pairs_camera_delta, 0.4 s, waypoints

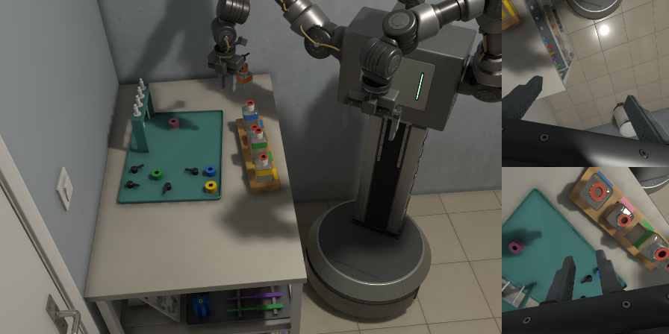R -77 -272 1751, 3 71 71, 89 30 -34, 29. L 300 -100 1327, 4 71 71, 88 31 -36, 110. Base. Camera 1289, -4 -71 -71

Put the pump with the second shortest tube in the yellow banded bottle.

R: position x=-151 y=-11 z=+7 rotation rx=+0.1 ry=-2.7 rz=-2.6 | L: position x=+0 y=+0 z=+0 | base forward=+0 left=+0 turn_left=+0.0
